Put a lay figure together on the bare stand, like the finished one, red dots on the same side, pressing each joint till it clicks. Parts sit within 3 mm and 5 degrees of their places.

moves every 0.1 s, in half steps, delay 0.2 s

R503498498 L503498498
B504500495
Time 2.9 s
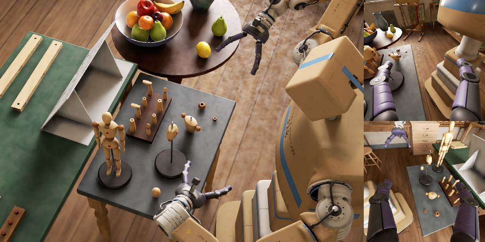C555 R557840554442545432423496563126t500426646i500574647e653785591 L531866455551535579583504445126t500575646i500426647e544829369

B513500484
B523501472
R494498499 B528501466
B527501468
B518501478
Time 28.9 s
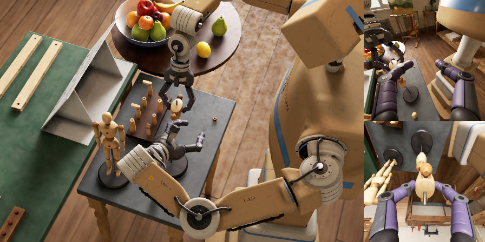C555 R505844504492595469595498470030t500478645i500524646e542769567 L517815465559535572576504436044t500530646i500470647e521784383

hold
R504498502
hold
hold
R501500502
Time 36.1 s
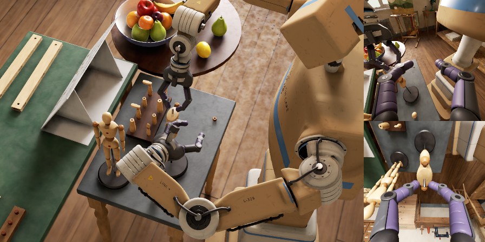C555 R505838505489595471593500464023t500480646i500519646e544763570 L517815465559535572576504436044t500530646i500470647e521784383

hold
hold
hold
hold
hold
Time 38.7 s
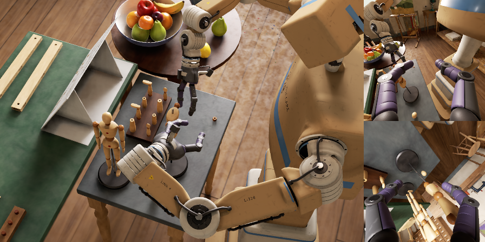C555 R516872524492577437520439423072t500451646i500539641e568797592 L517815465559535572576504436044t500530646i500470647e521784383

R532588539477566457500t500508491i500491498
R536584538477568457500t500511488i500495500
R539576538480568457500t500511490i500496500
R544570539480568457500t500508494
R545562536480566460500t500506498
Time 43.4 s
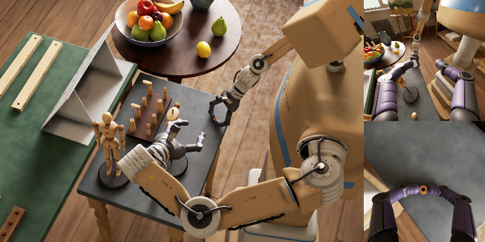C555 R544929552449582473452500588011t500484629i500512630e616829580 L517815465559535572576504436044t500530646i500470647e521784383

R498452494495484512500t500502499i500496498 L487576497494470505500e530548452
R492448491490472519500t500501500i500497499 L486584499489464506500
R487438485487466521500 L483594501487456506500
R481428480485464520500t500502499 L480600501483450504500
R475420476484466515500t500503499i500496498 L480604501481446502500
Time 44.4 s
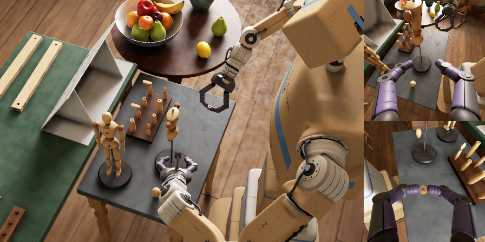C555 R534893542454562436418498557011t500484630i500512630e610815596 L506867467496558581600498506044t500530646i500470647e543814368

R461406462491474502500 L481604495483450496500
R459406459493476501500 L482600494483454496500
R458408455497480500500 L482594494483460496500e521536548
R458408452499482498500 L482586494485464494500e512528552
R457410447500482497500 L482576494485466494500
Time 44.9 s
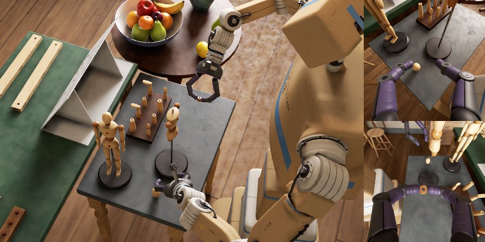C555 R523867531469556423407500538011t500484630i500512630e596810598 L500895466468571563588497547044t500530646i500470647e552827378

R456416443503484497500 L485566497484470493500
R458424439507488496500t500503499i500494498e413478473 L484554500484476493500
R458428436509492495500t500502500i500496499e411472467 L487542503484480493500
R462440438513494494500i500497499 L494520502489488496500
R465450438516496495500t500502499
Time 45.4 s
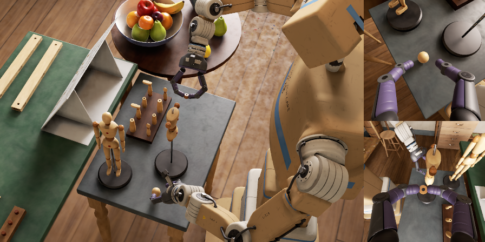C555 R511846516480560423404501526011t500484630i500512631e575805592 L495913466461581544574499567044t500530646i500470647e553831393

R467460441522502495500e419458452
R473472445526504494500e423448450 L503498497
R480488457529508494500e434448451
R487500472530510496500t500503498i500495497e448454455
R496502485519506498500e469470471
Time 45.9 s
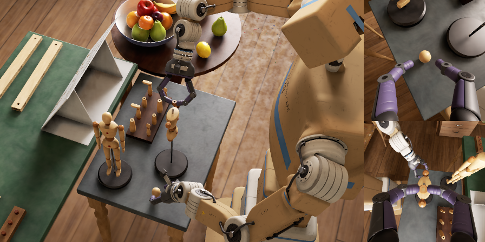C555 R502839502483576437404502528012t500484630i500512631e554794580 L494914466460582542573500569044t500530646i500470647e553831395

R502498496507502499500t500504498i500494497
Rt500502499i500496498
R504498499
hold
hold
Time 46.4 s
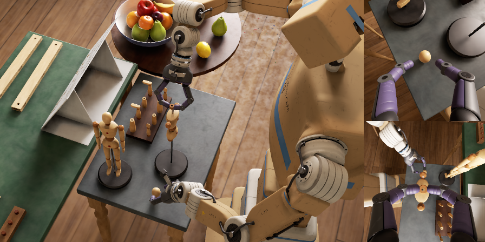C555 R502839501482582445405500531012t500484630i500512631e550790576 L494914466460582542573500569044t500530646i500470647e553831395

L500496500
L500496500
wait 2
R503498500
R507498502
R507500502502500499500e499488506
R506504501e498488504
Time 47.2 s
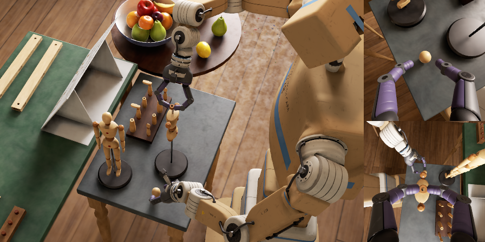C555 R502839501482582445405500531012t500484630i500512631e551790577 L494914466460582542573500569044t500530646i500470647e553831395

R503508500e500494503
R503510500e502506499
R503508500e500506497
R504508499
R502508499
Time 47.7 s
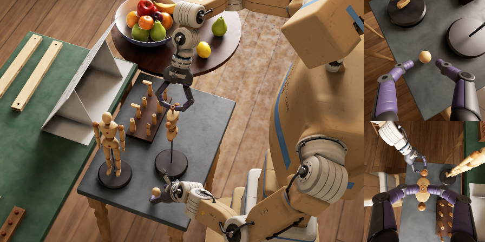C555 R502842501483582445405501531012t500484630i500512631e551789577 L494914466460582542573500569044t500530646i500470647e553831395

R502510499
R503508500
R503508500
R503510500
hold
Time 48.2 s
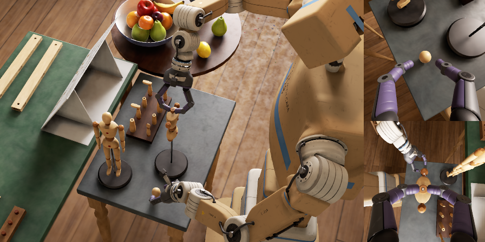C555 R502845501483582445405501531012t500483630i500512631e551791577 L494914466460582542573500569044t500530646i500470647e553831395

hold
hold
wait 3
R504496502
hold
hold
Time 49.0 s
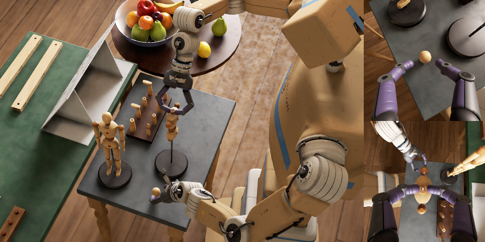C555 R502846501483582445405501531012t500483630i500512631e551791577 L494914466460582542573500569044t500530646i500470647e553831395

Ri500497499 L498508507499500498500
Rt500501500i500499500 L493518514
R503496500t500499500i500501500 L490520516
Rt500497500i500503500 L490520513500500500500t500495500i500505500
Rt500495500i500505499 L492516509
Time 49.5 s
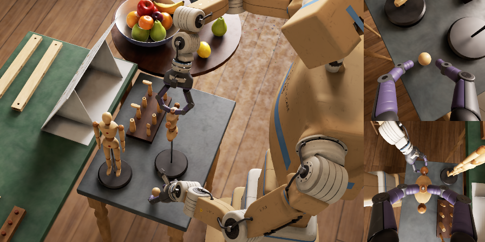C555 R502846501483582446405501531013t500483630i500513631e551791577 L492918468461582541573500569044t500530646i500470647e552831401

R504494499t500492500i500510499 L497512505t500495500i500505500
R507486505t500496500i500508500 L498504501t500495500i500505500
R507476512t500499500 Lt500495500i500505500
R508468519 Lt500495500i500505500
R510462525 Lt500498500i500506500
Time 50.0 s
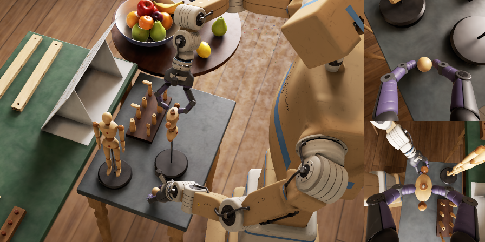C555 R503843503483582445405500531029t500476630i500522631e552790579 L491921470461582541573500569029t500522646i500477647e550830407

R510460525 Lt500491497i500514495
R509462521e505470519 Lt500482492i500527488
R507472515e501468514 Lt500474487i500536480
R506480511e503480510 Lt500475488
Re501490504 Lt500475488i500536480
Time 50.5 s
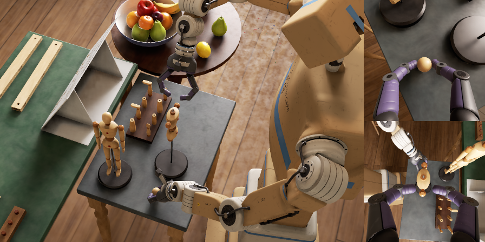C555 R505835509483582445405500531029t500477630i500522631e554784584 L491921470461582541573500569023t500520645i500480646e550830407

Lt500475489
hold
hold
R503496497
hold
R502496496
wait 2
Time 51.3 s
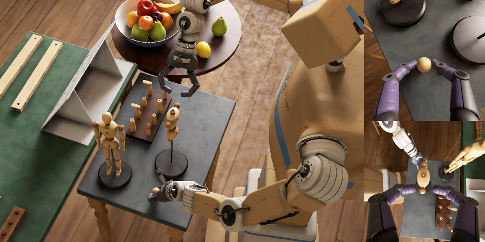C555 R505834510483582445405501531029t500477630i500522631e554782585 L491921470461582541573500569023t500519645i500480646e550830407

R503496497
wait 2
Rt500494506i500506506
Rt500480515i500522515
Rt500463516i500539516
Rt500459508i500542508
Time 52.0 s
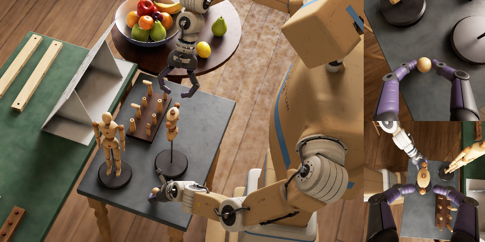C555 R505833510483582445405501531046t500468638i500531638e554782585 L491921470461582541573500569023t500519645i500480646e550830407

Rt500475502
Rt500485498i500514498
Ri500505499
Rt500497499
R504500502498500501500t500505500i500493500 L502494499
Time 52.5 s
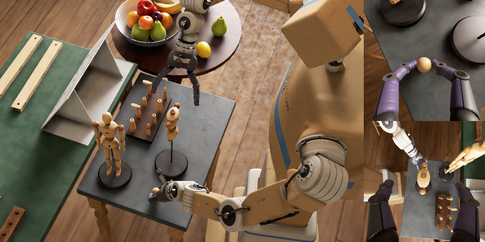C555 R505833510483582445405501531126t500426646i500573646e554782585 L491921470461582541573500569023t500519645i500480646e550830407

R513514515496502501500t500513500i500487500 L502484499
R520526530491504502500t500512500i500488500 L503470497503502500500
R523536543489512506500t500509500i500489500 L506458498508510504500
R522536549489518506500t500506500i500488500 L508450501512520508500
R523536551491524505500t500505500i500488500 L515438503515526509500e490490441
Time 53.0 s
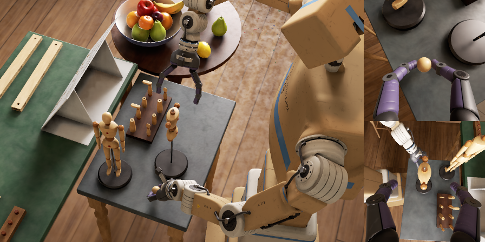C555 R508839516479579442406500535103t500439646i500559647e562787592 L491916470462581545575499566023t500519645i500480646e551830401

R525534547493526504500t500505500i500488500 L523426502516530507500e486482436
R526528538494522502500t500507500i500488500 L528418503515532506500e487480440
R525526534496516501500t500508500i500488500 L532410505514532504500e486476445
R515514519498508501500t500508500i500488500 L532406507511530501500
Rt500508500i500488500 L532400507508530501500
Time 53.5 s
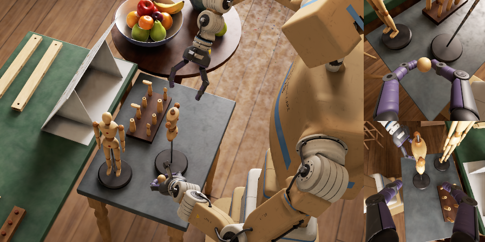C555 R514848528465574443415501553074t500450647i500541647e580792602 L497896472471572563590498544023t500519645i500480646e549827384

R503498497t500508500i500488500 L532398507506530501500
Rt500508500i500489500 L530398512504530499500
Rt500511500i500495500 L528396516500528497500
Rt500512500i500496500 L523394522500526497500e445450512
Rt500513500 L518396529499524496500
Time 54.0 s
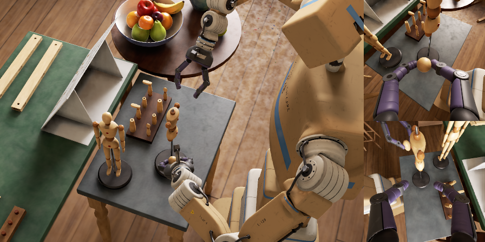C555 R514849529464574443416500554045t500463647i500525647e582792603 L506868475488569572598497519023t500519645i500480646e541818377

Rt500503499i500493499 L514396535496522495500
Rt500509497i500484495 L506402542493518498500
Rt500504500i500501500 L500412547492516496500
L495420551490512498500
Ri500508502 L491434552490508500500
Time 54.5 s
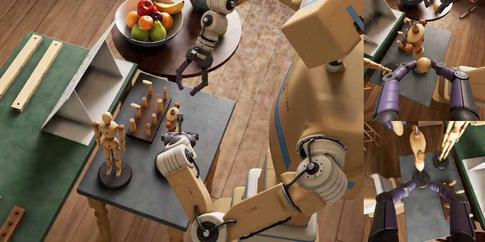C555 R514849529464574443416500554020t500478645i500514644e582792603 L508843485503572569600495501023t500519645i500480646e527803388

L487448550491506502500
L487460547490502503500
L485474541487498506500
L487488534485496510500
L492494519491496508500
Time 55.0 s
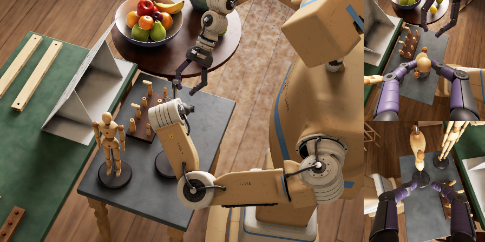C555 R514849529464574443416501554028t500477646i500522646e582792603 L504831499504579562600497498023t500519645i500480646e520788408

L501496504
hold
hold
hold
hold
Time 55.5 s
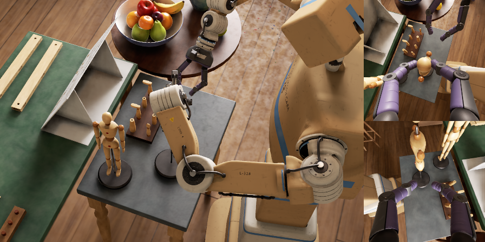C555 R514849529464574443416500554028t500477646i500522646e582792603 L503831501500581558600500500023t500519645i500480646e519785412

R500498500
L503498497
L503498497
R503498497
hold
hold
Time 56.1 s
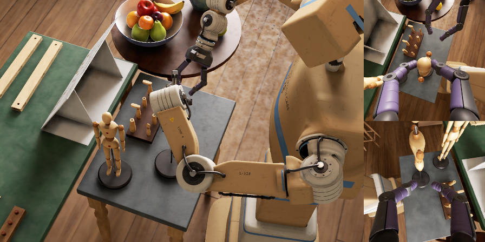C555 R514849529464574443416500554028t500477646i500522646e582792603 L503831501500581558600500500023t500519645i500480646e520785412

L503498497
L506502498498500501500
L506506498
L504506499
L503506497
L502508496
L502508496
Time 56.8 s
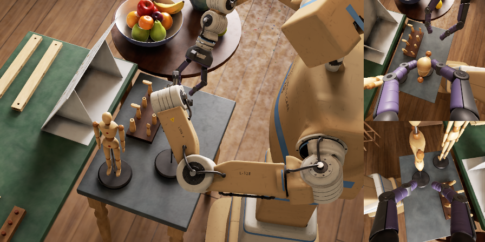C555 R514849529464574443416500554028t500477646i500522646e582792603 L504833502500582558600500500023t500519645i500480646e520786413

L503508497
L503510497
L505510496
L505510496499500498500
L505514496
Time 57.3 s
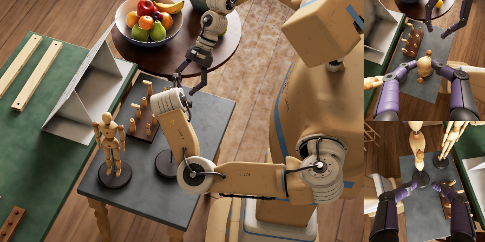C555 R514849529464574443416500554028t500477646i500522646e582792603 L503835502500582558600501500023t500519645i500480646e520788412

L505514496
hold
hold
hold
R490502519504520515500 L505502496t500487495i500520492
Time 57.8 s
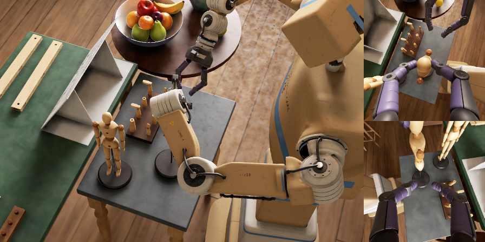C555 R514849529464574443416501554028t500477646i500522646e582792603 L503837502500582558600500500023t500519645i500480646e520788412

R477510542507540528500 L505498496t500501500i500501500
R470516555508554532500 Lt500502500i500498500
R463518562508562529500 L503498497t500504500i500497500
R455524568505572522500 Lt500509500i500493500
R449530573501584517500e503562469 L502496496i500492500
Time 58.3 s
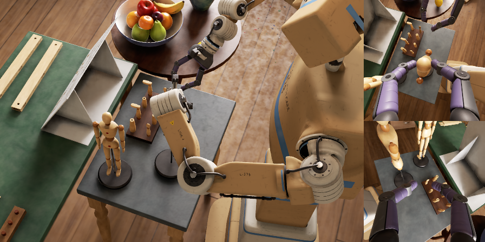C555 R507852541433566466442482579028t500477646i500522646e592797605 L504837502500582557600500500029t500522645i500476647e520788412

R448532576498590510500e480570454 L501484486i500494500
R451528576494590502500e464570444 L501470473503500500500i500498500e491480474
R460514571489576496500e473570439 L500466462512498498500t500501501
R469500564486562493500e491570435 L499470454520496496500
R482492554488542495500e503562441 L493482444529490497500
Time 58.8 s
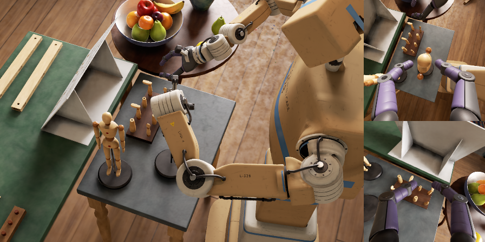C555 R493860563425563520513485598028t500477646i500522646e589814593 L503832497500580560600500500044t500530646i500470647e519787406

R490490544489526496500e509550448 L489492429534484501500t500495500i500505500
R493488532487514497500 L487498412537476504500
R496490524489508499500 L490496400536468506500i500505500
R498494517489502499500e500526462 L496490394533464509500t500495499i500507499
R499496514489500499500e499528457 L502484395529462510500t500499500i500501500
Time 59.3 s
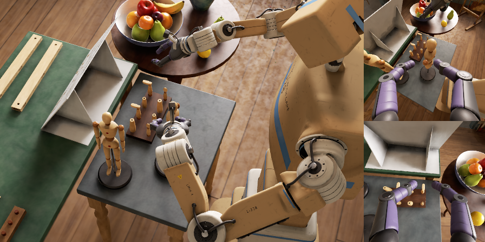C555 R489859574433569528534495594028t500477646i500522646e592827580 L500829477485559580598499519035t500526646i500474647e531803374

R501498507e497516471 L505482402522462511500
Re496502493 L507482414516464507500
L506482422512466505500i500499500
L505486437508472504500
L502492462504482502500
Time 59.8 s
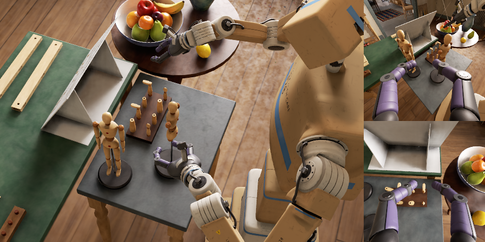C555 R489859576434571524534500594028t500477646i500522646e592831574 L500824452454542578586500550033t500525646i500476646e556805348

hold
hold
hold
hold
L504496499
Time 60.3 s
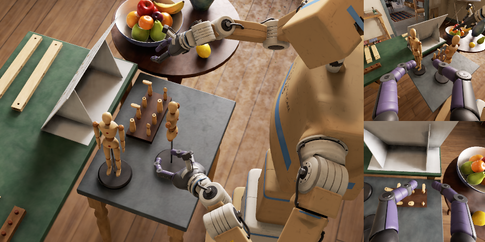C555 R488859576434571524534500594028t500477646i500522646e592830574 L500824447448540575582500557033t500525646i500475646e560804344

hold
R504496502
hold
R503498500
hold
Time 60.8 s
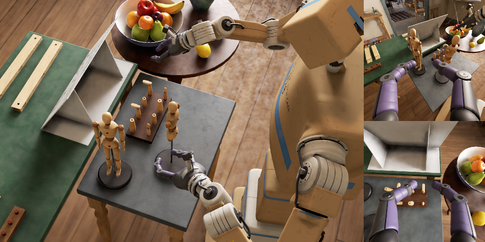C555 R489858576434571524534500594028t500477646i500522646e592831574 L500824447448540575582500557033t500525646i500475646e560804344

hold
R503500500 L503500500
R503508500e499520480 L503508500e498510501
R502518499e501540466 L502520499e498526501
R502530499e499552464 L502530499e500540503
R503538500e500552472 L503540500e501548504
R504548502e502552477 L503550500e504552505
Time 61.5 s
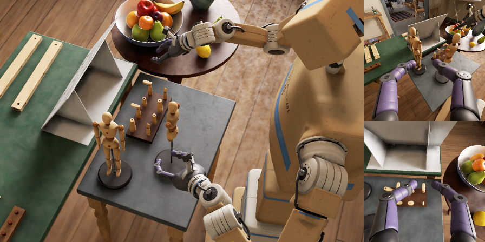C555 R489862576434571524534500594028t500477646i500522646e593838568 L500827447448540575582500557033t500525646i500475646e561809344

R504548502e502548483 L503550500e505552503
R503544500e500546484 L503542500e503548503
R503536500e496544485 L503534500e498544504
R502534499e494544487 L501534502e497542503
R501536502e495544488 L501538502e498544501
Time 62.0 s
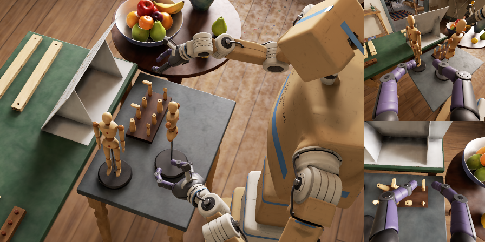C555 R489875576434571524534500594028t500477646i500522646e594852563 L500840447448540575582500557033t500525646i500475646e562822345

R501540502e497544487 L503540500e500544503
R503536500e495544488 L503538500e500542503
R503536500e495544488 L503536500e498544501
R503538500e494544487 L503536500e498544501
R503540500e494544487 L503540500e500546503
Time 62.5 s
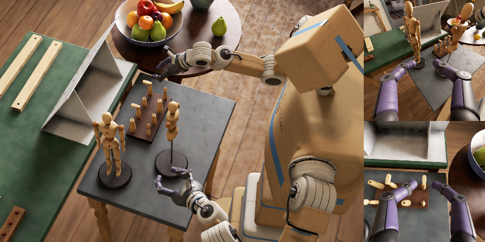C555 R489886576434571524534500594028t500477646i500522646e593864559 L500851447448540575582500557033t500525646i500475646e562834345

R503536500500500500500e495542488 L502536499e498542501
R501538502e494544487 L503538500e498544501
R501540502e493544485 L503540500e500546503
R503538500e495544484 L501540502e500546503
R503534500e493542485 L501536502e497542503
